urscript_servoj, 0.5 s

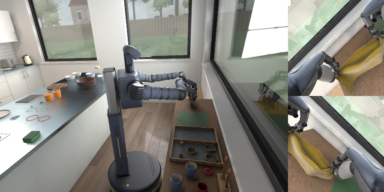R joints 78 0 -88 75 33 -89 91, 621 72 95, 13 -3 -99, 96 -25 14, 0, tips 15 33 125, 24 45 124, 6 50 125, -10 43 56, -22 42 51. L joints 62 41 -54 71 76 -55 -16, 698 247 96, 11 -8 -99, -81 56 -14, 0, tips 17 -40 123, 24 -53 125, 6 -51 124, -10 -43 56, -22 -42 51. Torso joints 648. Base. Camera -25 -1355 768, 12 92 -37, 99 -15 -7
servoj([1.3683, -0.0019, -1.5337, 1.3154, 0.5824, -1.5596, 1.5852]) # right
rq_move(255) # right
set_thumb([0.015, 0.033, 0.125]) # right
set_index([0.024, 0.045, 0.124]) # right
set_middle([0.006, 0.050, 0.125]) # right
set_ring([-0.010, 0.043, 0.056]) # right
set_little([-0.022, 0.042, 0.051]) # right
servoj([1.0884, 0.7150, -0.9421, 1.2362, 1.3305, -0.9550, -0.2814]) # left
rq_move(255) # left
set_thumb([0.017, -0.040, 0.123]) # left
set_index([0.024, -0.053, 0.125]) # left
set_middle([0.006, -0.051, 0.124]) # left
set_ring([-0.010, -0.043, 0.056]) # left
set_little([-0.022, -0.042, 0.051]) # left
set_torso([0.648])
set_base([0.000, 0.000, 0.0000])

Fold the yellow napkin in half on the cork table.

servoj([1.4033, 0.0003, -1.5078, 1.3477, 0.6107, -1.6072, 1.5737]) # right
set_thumb([0.016, 0.047, 0.121]) # right
set_index([0.022, 0.041, 0.122]) # right
set_middle([0.005, 0.045, 0.123]) # right
set_little([-0.021, 0.042, 0.051]) # right
servoj([1.1168, 0.7227, -0.9197, 1.2497, 1.3323, -1.0059, -0.2703]) # left
set_thumb([0.016, -0.046, 0.121]) # left
set_index([0.023, -0.049, 0.123]) # left
set_middle([0.006, -0.048, 0.122]) # left
set_base([0.000, 0.000, 0.0005])
